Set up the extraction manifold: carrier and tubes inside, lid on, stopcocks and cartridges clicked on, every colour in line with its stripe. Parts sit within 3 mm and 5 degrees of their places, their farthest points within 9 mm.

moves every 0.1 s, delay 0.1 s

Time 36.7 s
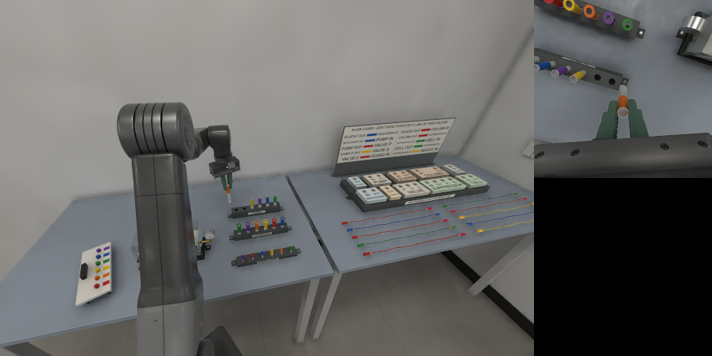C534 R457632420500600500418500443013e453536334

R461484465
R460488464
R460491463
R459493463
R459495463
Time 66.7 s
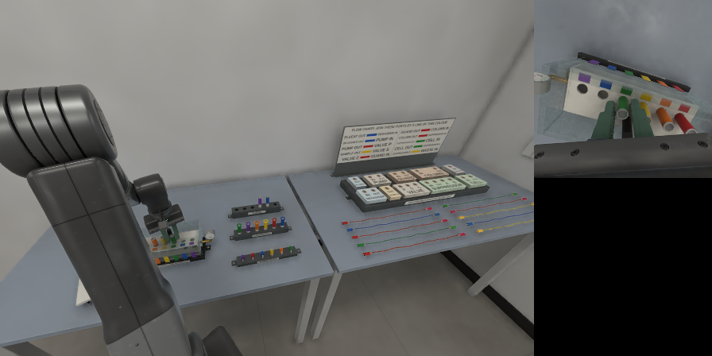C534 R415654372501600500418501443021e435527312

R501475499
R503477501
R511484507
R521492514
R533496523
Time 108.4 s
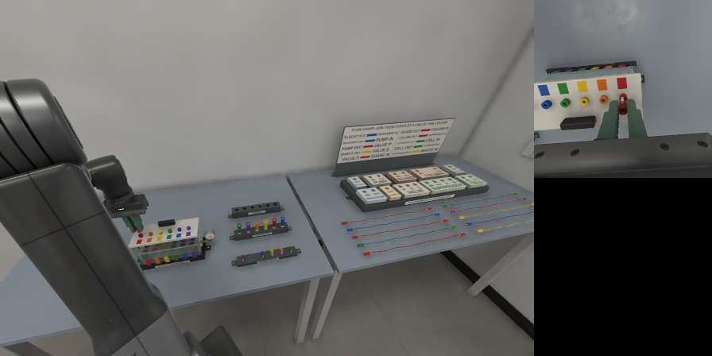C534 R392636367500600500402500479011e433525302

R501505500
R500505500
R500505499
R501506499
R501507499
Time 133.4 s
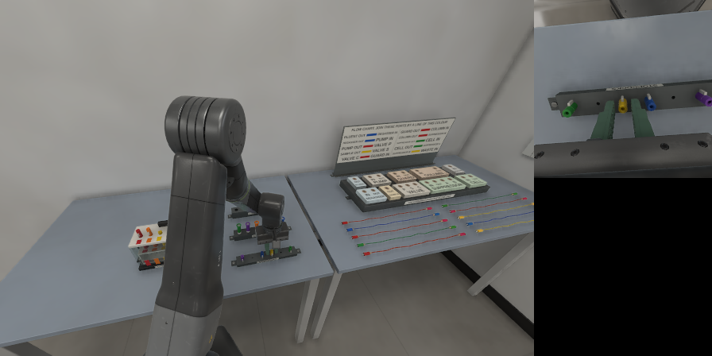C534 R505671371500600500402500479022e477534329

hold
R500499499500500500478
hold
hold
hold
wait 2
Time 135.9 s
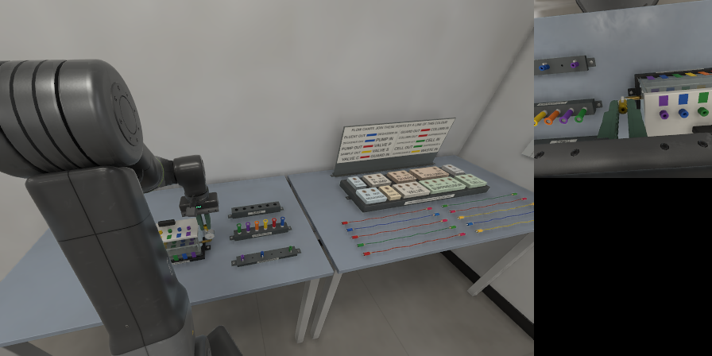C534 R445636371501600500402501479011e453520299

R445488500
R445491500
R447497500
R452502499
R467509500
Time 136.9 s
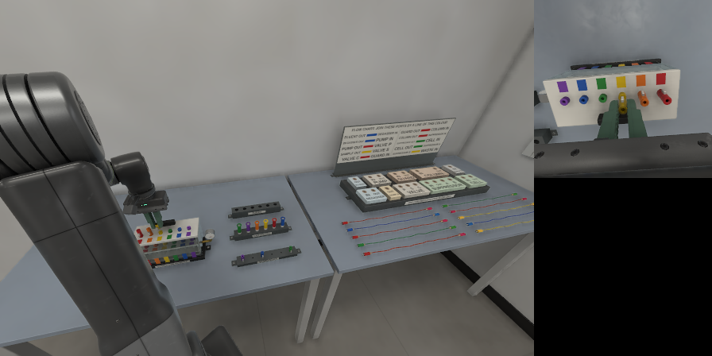C534 R407635371500600500402500478011e439523302

hold
hold
hold
R501499499
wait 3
R501502500
R501504500
R500506499
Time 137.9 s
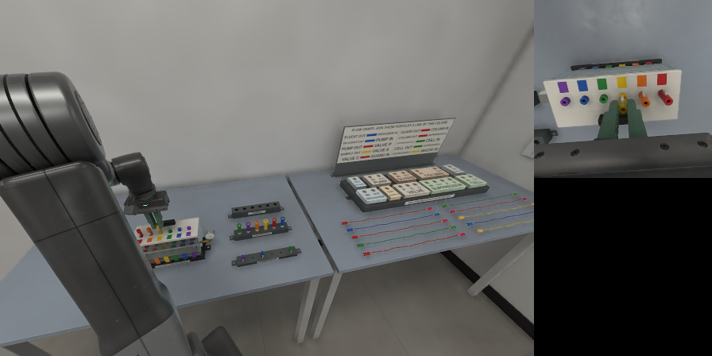C534 R408636371500600500402500478011e439523302

R500505499
R500505499
R501505499
hold
hold
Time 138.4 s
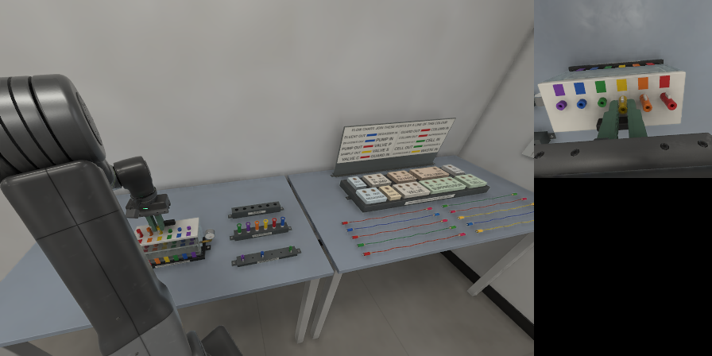C534 R408639371500600500402500478011e438524304

hold
R500501499500500500511
hold
hold
hold
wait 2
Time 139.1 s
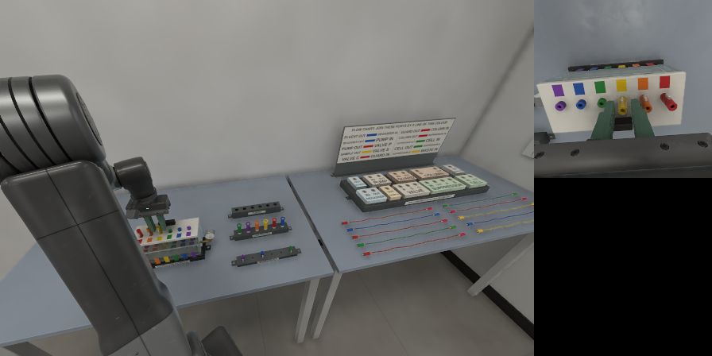C534 R407639371500600500402500478022e438524304

hold
R501499500
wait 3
R500493499
R500487498
R501484498
R501486498500501500500
hold
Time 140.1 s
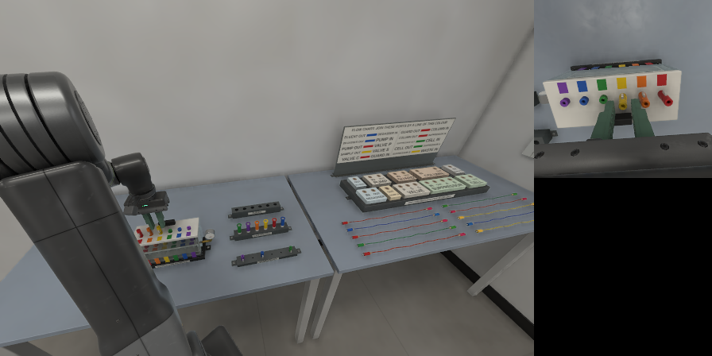C534 R408635371500600500402500478022e440523302

R500497499
hold
R501499500500500500478
hold
R500500499
R500500499
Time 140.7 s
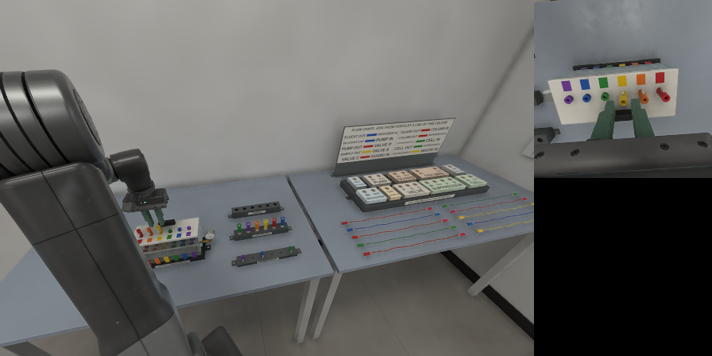C534 R408633371500600500402500479022e440522301

hold
hold
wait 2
R500501499
R500503499
R500505499
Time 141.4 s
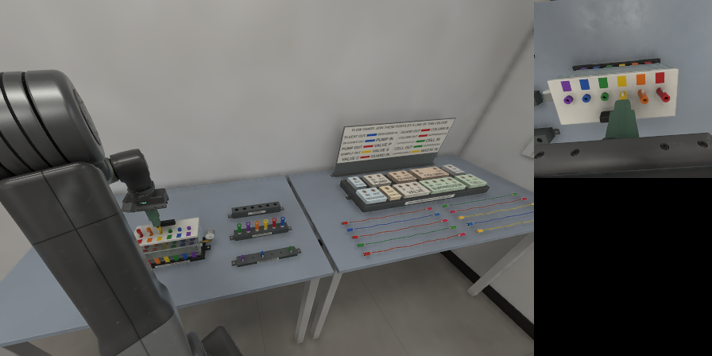C534 R408633371500600500402500479000e440522301

R501506499
R501506499
R501507499
R500508500
R500511500
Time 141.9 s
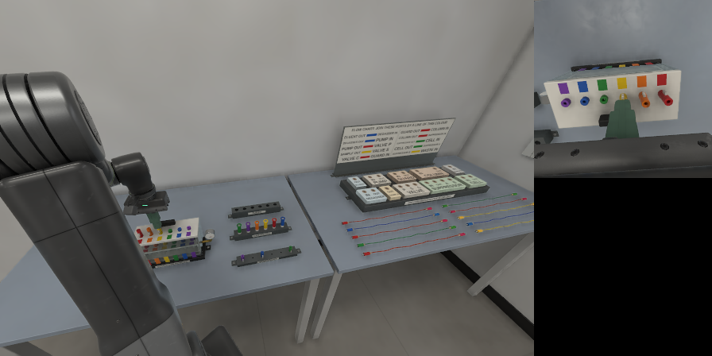C534 R408635371500600500402500479000e439523302

R500513500
R500515499
R500517499
R500517499
R500517499499500499500
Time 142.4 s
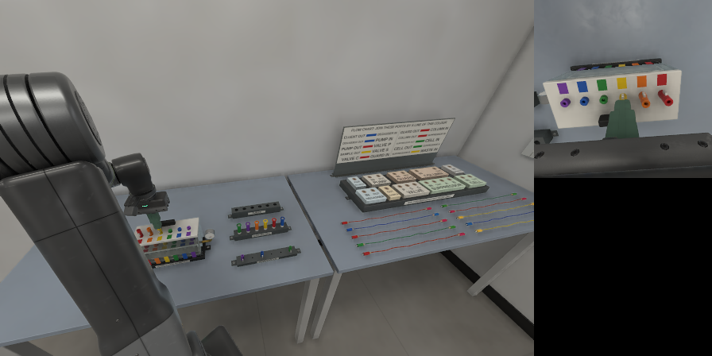C533 R407636371499600501402499479000e439523303

hold
hold
R500510499
R500503499
R500497499
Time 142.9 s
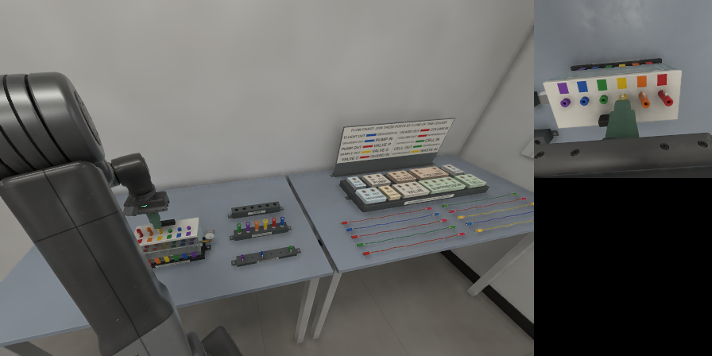C533 R407635371500600501402500479000e439523303

R501493499
R501492500
hold
R500499499
hold
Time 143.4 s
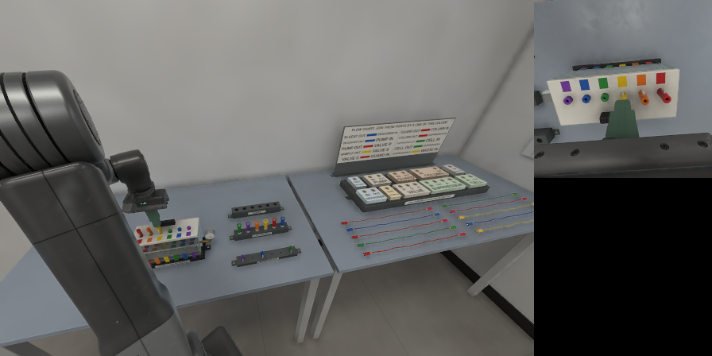C534 R408633371500600500402500479000e440522301

hold
hold
R501493499
R502488500
R509491500
R519499500
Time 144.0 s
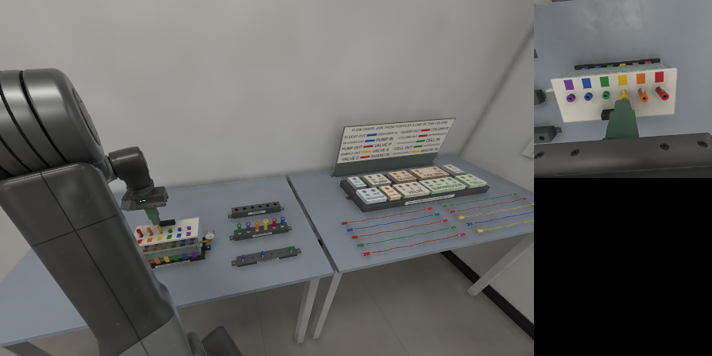C534 R408630371500600500402500479000e441522300

R533505500
R544508501
R550510501
R552512501
R552513501
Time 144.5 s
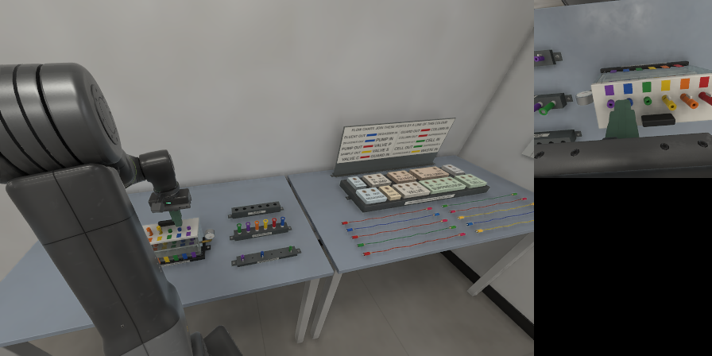C534 R429634372500600500402500479000e447521300

R552513501500500500522
R552513501
R552514502
R552514501
R552514501
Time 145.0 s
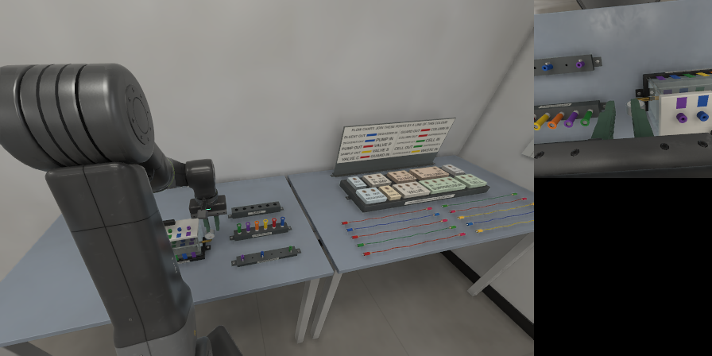C534 R456642373499600500402499479022e454521303

R552514501
R551515502
R551515502
R551515502
R551516501
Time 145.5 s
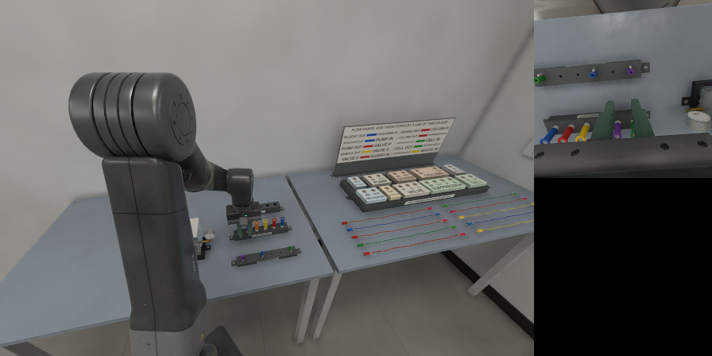C534 R484649374499600500402499479022e463523312

R551516502
R551516501
R550517501
R548518501
R544518502
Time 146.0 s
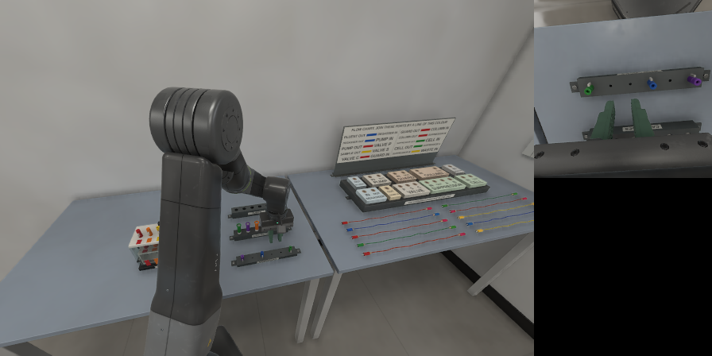C534 R510659375499600500402499479022e476529322

R533515501
R520512500
R508506499
R502502499
hold
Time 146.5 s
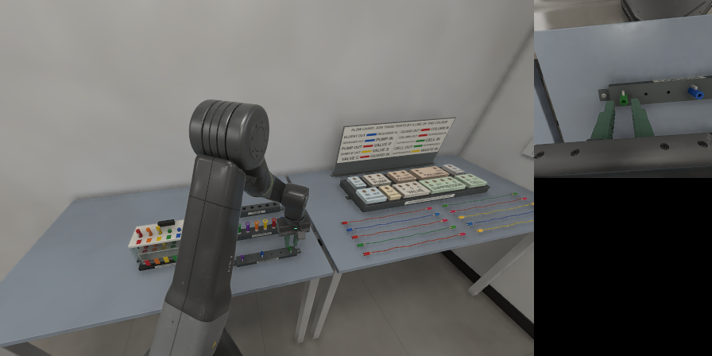C534 R523665375499600500402499479022e486535329

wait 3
R498499500
hold
hold
R499500499
hold
R499501499
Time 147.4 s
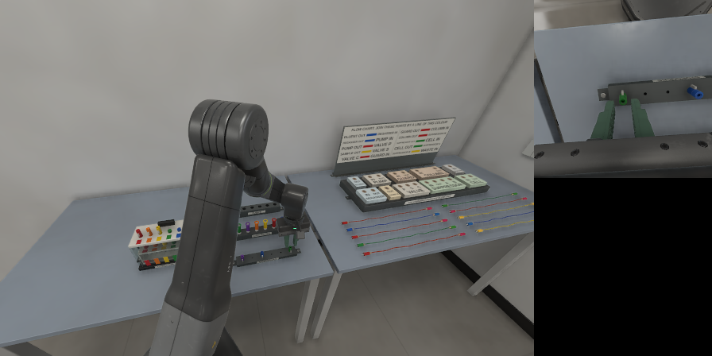C534 R523665375500600500402499479022e486535329

R499505499
R499511499
R500514499
R500513499
R499507499
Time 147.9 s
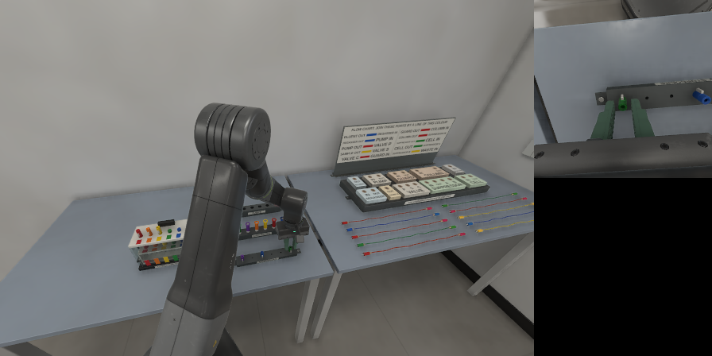C534 R523670375499600500402499479022e487537331

R499502499
hold
R500500499500500499478
hold
hold
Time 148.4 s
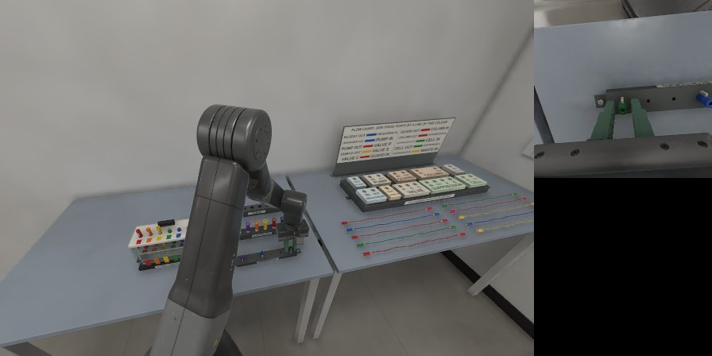C534 R523671375500600500402500479022e487538332

hold
hold
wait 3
R499491500
R497483499
R487479499
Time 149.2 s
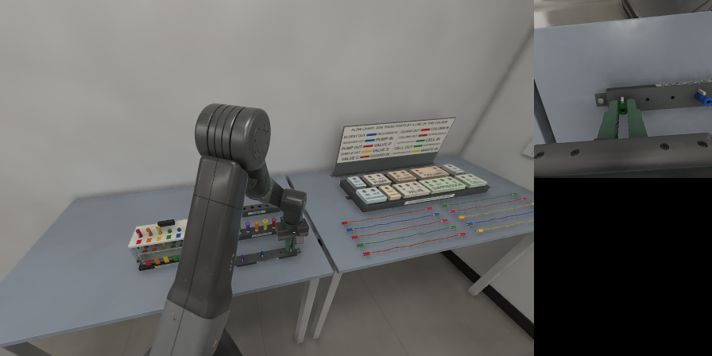C534 R522669375500600500402500479011e487538332

R475479498
R463478499
R454476498
R449476498
R448477498
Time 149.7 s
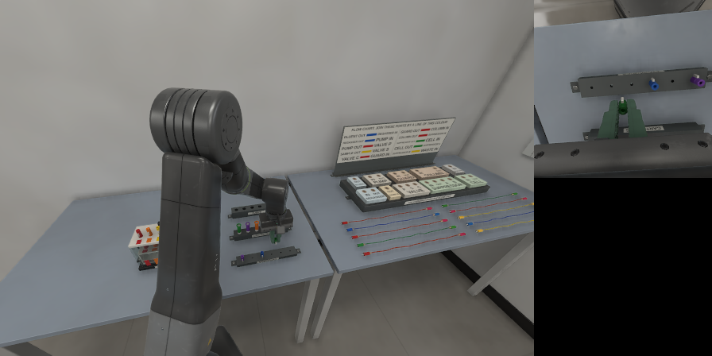C534 R505657374501600500402501479011e476530323

R447478498
R447479499
R447480498
R447480498
R447480498
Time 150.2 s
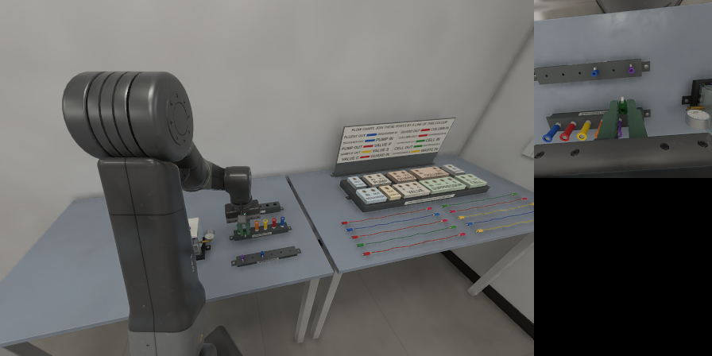C534 R478646374501600500402501479011e463523311

R447481499
R446482499
R445482498
R445484498
R446485499
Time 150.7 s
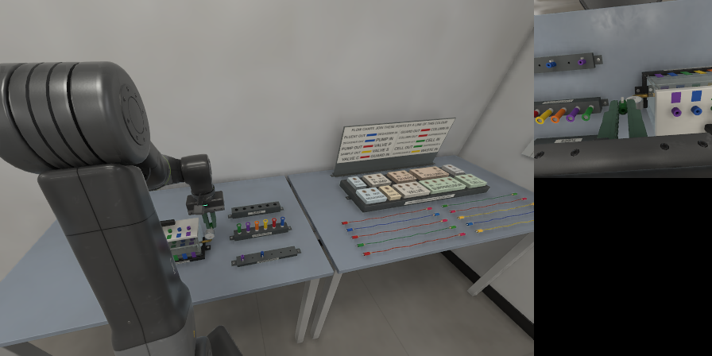C534 R449636373501600500402501479011e454520302

R445487499500499501500
R445489499
R447494499
R453500499
R469508499
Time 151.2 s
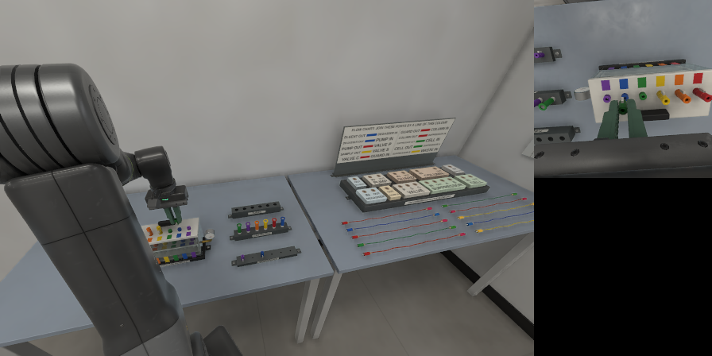C534 R421631373501600500402501478011e446521300

R485513499
R495509499
hold
hold
hold
hold
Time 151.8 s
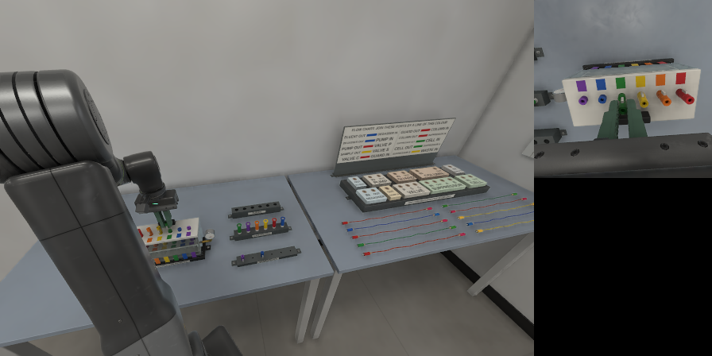C534 R415635372500600500402500478011e442522302

R501500500
R502500499
hold
R501499499
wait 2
R501502500
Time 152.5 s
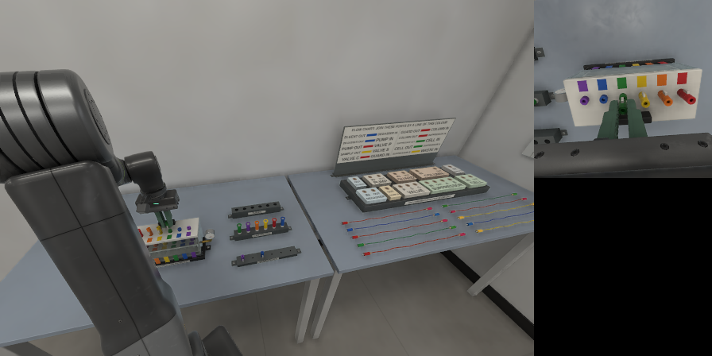C534 R415635372500600500402500478011e442522302

R500504500
R500505499
R500505499
R501505499
R501505499
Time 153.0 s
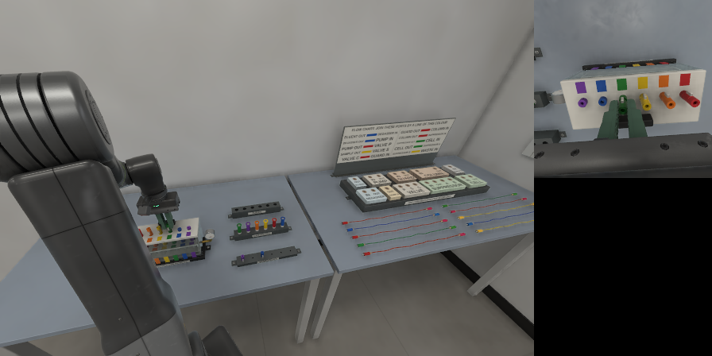C534 R415638373500600500402500478011e441523304

hold
hold
hold
R500500499500500500511
hold
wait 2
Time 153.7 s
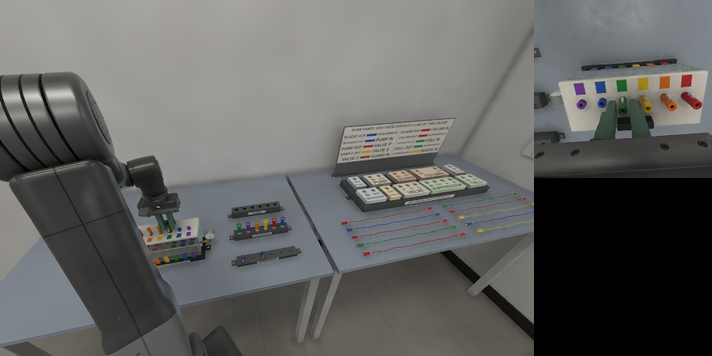C534 R415639372500600500402500478022e441523304

R501500500
hold
hold
R500499499
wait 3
R500493499
R500487499
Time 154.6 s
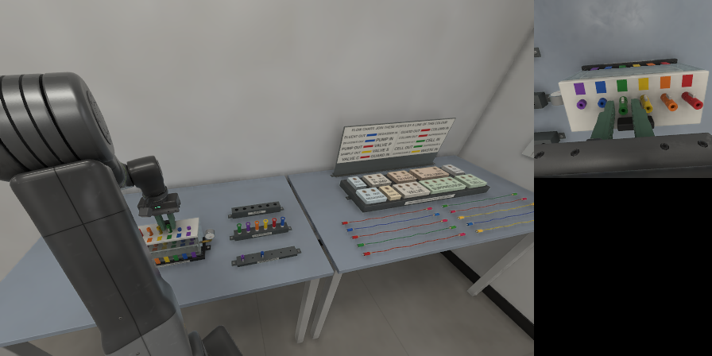C534 R415639372500600500402500478022e441523304

R500484499
R501486499500501500500
R501492499
hold
R500499499
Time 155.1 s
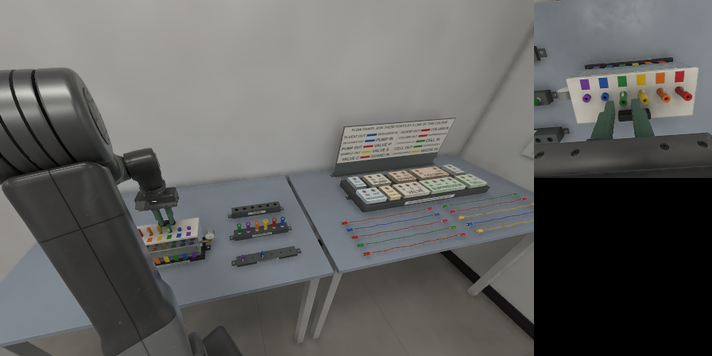C534 R415633372500600500402500479022e443522301

R500499499501500500478
hold
R500500499500500500500
hold
hold
R501499499
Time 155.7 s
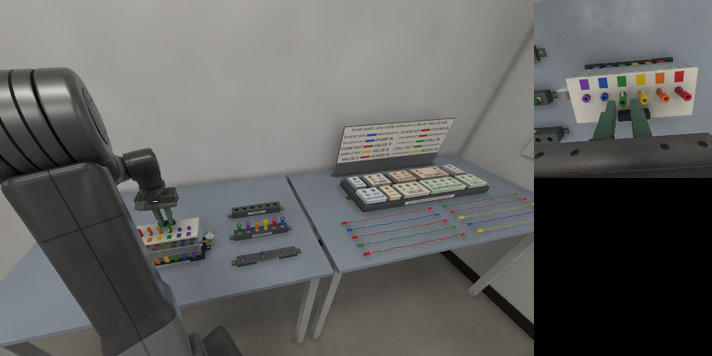C534 R415633372500600500402500479007e443522301

hold
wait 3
R500501500
R500503500
R500505499
R500506499
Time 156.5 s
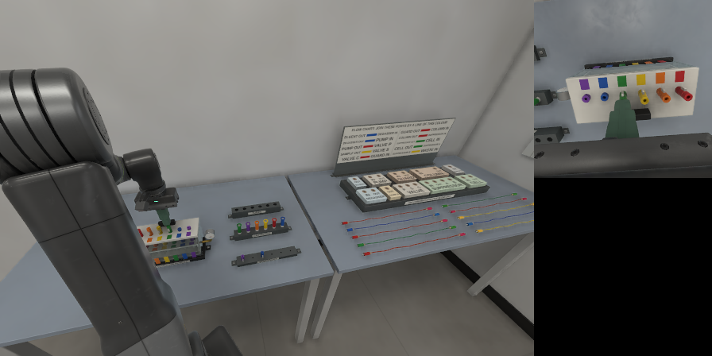C534 R415633373500600500402500479000e443522302

R500507499
R501507499
R501508499
R501511499
R501513499
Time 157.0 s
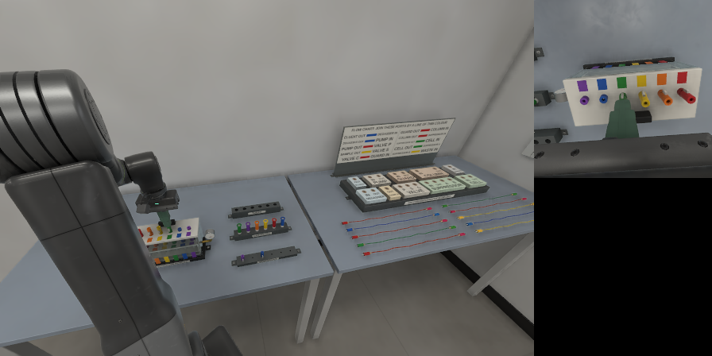C534 R415635373500600501402500479000e442522303

R501515499
R501517499
R500518499
hold
hold
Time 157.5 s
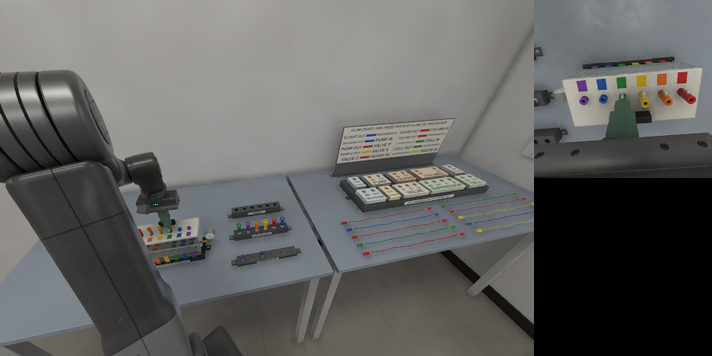C533 R415636373499600501402500479000e441522304

R501510499
R501503499
R501497499
R501493499
R501492499
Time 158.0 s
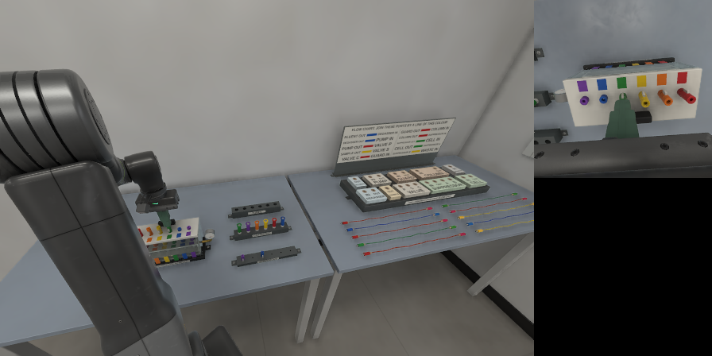C534 R415635372500600500402500479000e442522302

hold
hold
hold
R500493499
R502488499
R510491499
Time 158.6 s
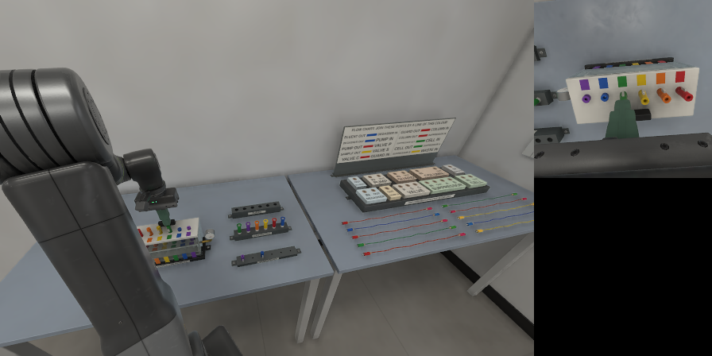C534 R415633372500600500402500479000e443522301

R520498499
R534505498
R546510497
R552513497
R553515497500500500522
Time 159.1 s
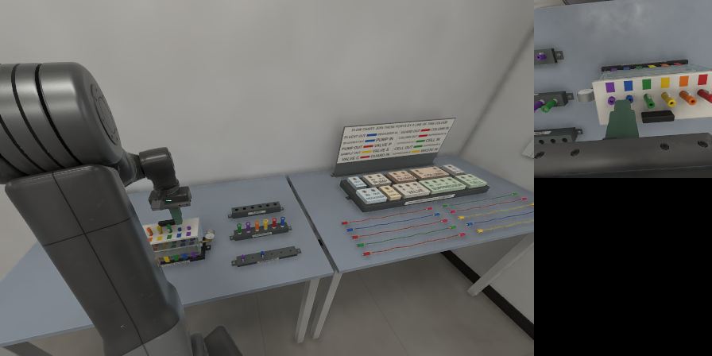C534 R429633372500600500402500479000e448520299

R553516497
R553517497
R552518497
R552519497
R552520497
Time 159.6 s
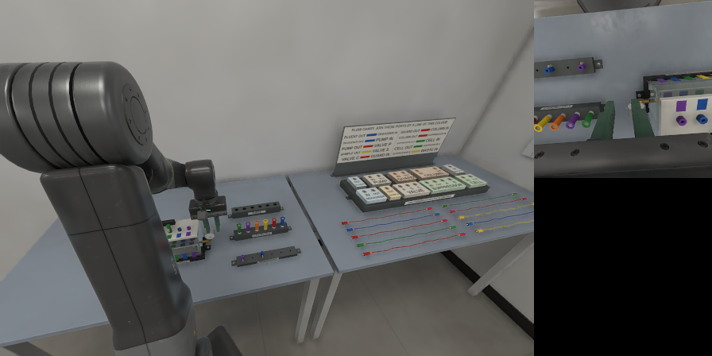C534 R457641371499600500402499479022e456520302

R551521497
R550523497
R549525498
R546527498
R540529498
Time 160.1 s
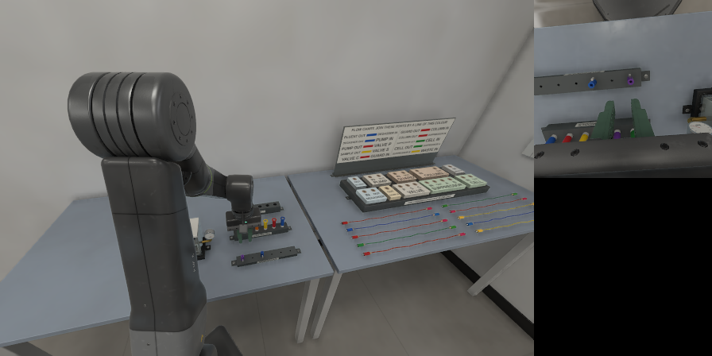C534 R483653370499600500402499479022e464524313

R527526499
R514520499
R504511499
hold
hold
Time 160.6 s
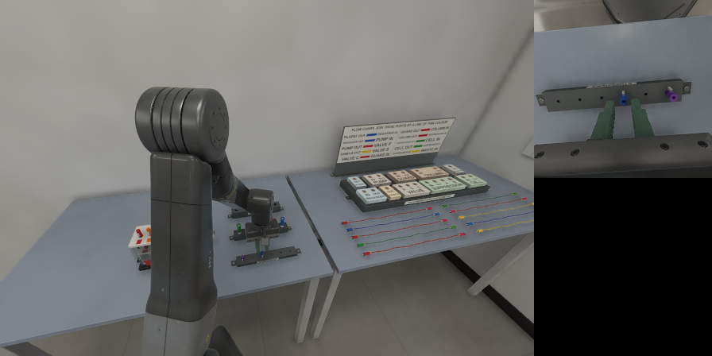C534 R496665369499600500402499479022e471529324

hold
hold
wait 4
R499506499
R498512499
R499514500
